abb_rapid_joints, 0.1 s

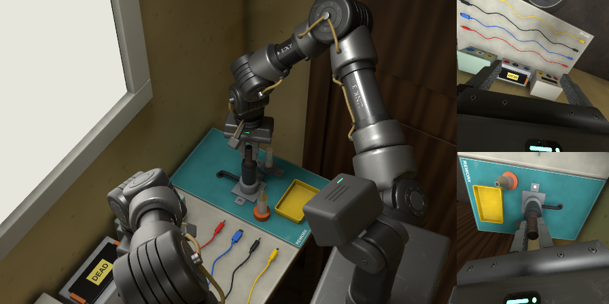R joints -46 132 13 108 -43 15 -146, 455 -486 147, 0 0 -100, 98 22 0, 18. L joints 146 -8 -131 99 -30 48 -157, 457 -11 355, 0 0 -100, 0 100 0, 110. Torso joints 728. Camera -5 590 1591, 27 -57 -78, -91 -41 -2
T_ROB_R: MoveAbsJ [-46.5,132.1,12.5,107.8,-42.7,14.8,-145.8], vmax, fine, tool0;
T_ROB_R: g_MoveTo 17.6;
T_ROB_L: MoveAbsJ [146.4,-8.2,-131.5,99.4,-30.0,47.7,-157.2], vmax, fine, tool0;
T_ROB_L: g_MoveTo 110.0;
Set_torso [727.8];

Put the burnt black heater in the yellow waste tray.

T_ROB_R: MoveAbsJ [-45.7,132.3,12.4,108.0,-43.2,15.2,-145.8], vmax, fine, tool0;
T_ROB_R: g_MoveTo 0.3;
T_ROB_L: MoveAbsJ [146.4,-8.1,-131.4,99.5,-30.0,47.6,-157.2], vmax, fine, tool0;
